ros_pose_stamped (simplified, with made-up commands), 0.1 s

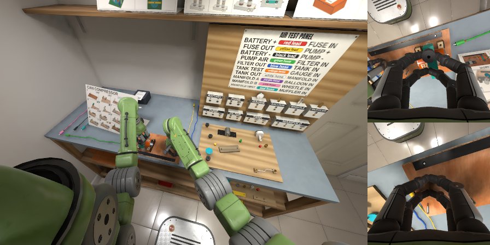R 476 160 32, 0 1 -100, 29 96 1, 0, tips 18 -4 145, 18 5 145, -18 5 145, -18 -4 145. L 470 354 123, 0 0 -100, 30 95 0, 19, tips 18 17 146, 18 -18 146, -18 -5 142, -18 5 142. Base. Camera 106 18 741, 66 15 -74, 23 -97 0
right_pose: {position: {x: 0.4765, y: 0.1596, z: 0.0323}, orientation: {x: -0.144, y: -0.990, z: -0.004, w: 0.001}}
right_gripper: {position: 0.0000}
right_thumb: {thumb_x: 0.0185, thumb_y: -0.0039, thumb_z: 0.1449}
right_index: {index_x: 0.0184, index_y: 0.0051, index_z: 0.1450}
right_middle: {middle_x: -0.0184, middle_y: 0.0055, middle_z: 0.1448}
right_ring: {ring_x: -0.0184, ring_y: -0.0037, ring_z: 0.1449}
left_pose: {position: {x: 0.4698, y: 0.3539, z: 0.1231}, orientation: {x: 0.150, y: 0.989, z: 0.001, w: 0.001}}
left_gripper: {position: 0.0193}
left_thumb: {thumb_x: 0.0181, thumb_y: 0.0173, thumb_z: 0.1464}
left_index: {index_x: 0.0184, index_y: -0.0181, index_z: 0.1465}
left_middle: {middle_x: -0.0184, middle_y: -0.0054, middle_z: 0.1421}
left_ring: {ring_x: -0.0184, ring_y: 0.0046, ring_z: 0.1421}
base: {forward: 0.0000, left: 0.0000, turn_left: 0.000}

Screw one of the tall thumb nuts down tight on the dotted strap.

right_pose: {position: {x: 0.4755, y: 0.1567, z: 0.0188}, orientation: {x: -0.145, y: -0.989, z: 0.001, w: 0.000}}
right_thumb: {thumb_x: 0.0184, thumb_y: 0.0219, thumb_z: 0.1297}
right_index: {index_x: 0.0184, index_y: -0.0310, index_z: 0.1199}
right_middle: {middle_x: -0.0184, middle_y: -0.0297, middle_z: 0.1207}
right_ring: {ring_x: -0.0184, ring_y: 0.0311, ring_z: 0.1207}
left_pose: {position: {x: 0.4695, y: 0.3509, z: 0.1224}, orientation: {x: 0.271, y: 0.963, z: 0.001, w: 0.001}}
left_gripper: {position: 0.0043}
left_thumb: {thumb_x: 0.0179, thumb_y: -0.0091, thumb_z: 0.1334}
left_index: {index_x: 0.0189, index_y: 0.0181, index_z: 0.1268}
left_middle: {middle_x: -0.0184, middle_y: 0.0172, middle_z: 0.1285}
left_ring: {ring_x: -0.0184, ring_y: -0.0174, ring_z: 0.1282}
base: {forward: 0.0000, left: -0.0001, turn_left: 0.000}
